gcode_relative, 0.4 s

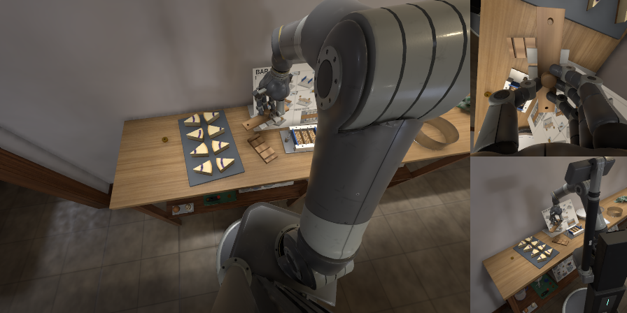R 539 220 199, 3 3 -100, 64 77 4, 20, tips 0 -23 175, 30 10 178, 0 20 178, -30 6 177. Base. Camera 1 178 755, 44 16 -88, 34 -94 0

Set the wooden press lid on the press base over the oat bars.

G91 G1 X31.7 Y-101.0 Z-13.5 A0.4 B0.2 C-11.6 S5.7
